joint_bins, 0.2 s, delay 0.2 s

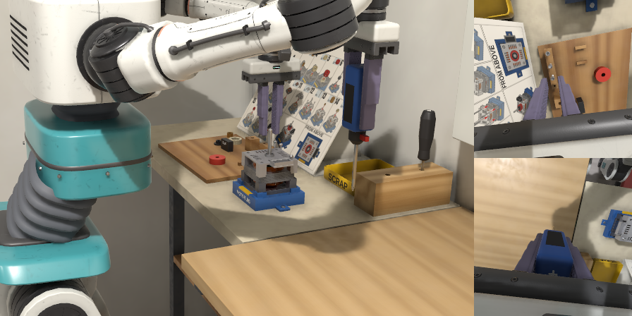R joints 120 53 -102 102 -70 99 -132, 438 -273 244, 0 0 -100, 1 100 0, 42. L joints 94 38 -98 86 -86 85 -43, 524 214 84, 0 0 -100, -100 0 0, 21. Torso joints 330. Base. Camera -267 -1302 575, 40 86 -31, 91 -42 2

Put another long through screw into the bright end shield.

128 128 128 128 128 128 128 55 128 127 128 127 128 128 128 42 128 128 128 128
